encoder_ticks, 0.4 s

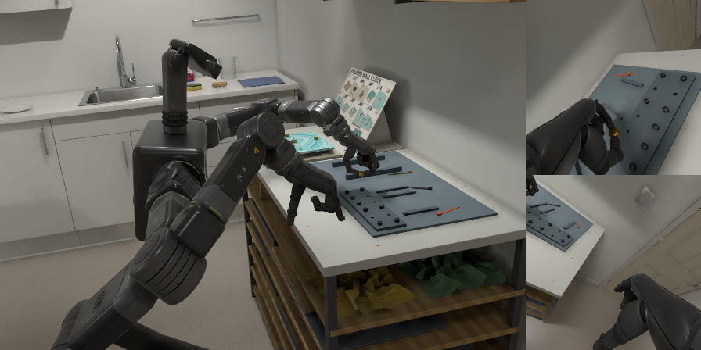R joints 129 91 -82 135 93 -92 44, 340 -339 185, 0 1 -100, 100 0 0, 65, tips 15 -9 124, 15 99 126, 7 44 74, -10 40 66, -21 39 60. L joints 98 41 -81 103 65 -73 49, 560 120 83, 1 0 -100, -96 28 -1, 6, tips 17 -32 106, 18 -61 108, 7 -45 63, -10 -43 56, -22 -41 51. Torso joints 208. Base. Camera 181 -1267 645, 5 93 -36, 99 -9 -7
3520,3079,1116,3582,3101,1000,2554,65,15,-9,124,15,99,126,7,44,74,-10,40,66,-21,39,60,3163,2510,1127,3225,2788,1212,2602,6,17,-32,106,18,-61,108,7,-45,63,-10,-43,56,-22,-41,51,208,0,0,2048

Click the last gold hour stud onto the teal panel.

3518,3080,1114,3583,3099,1002,2554,65,15,-9,124,15,103,125,7,44,74,-10,40,65,-21,39,60,3159,2694,1133,3306,2829,1236,2546,0,18,-38,104,19,-53,104,7,-45,63,-10,-43,56,-21,-41,51,209,0,0,2048
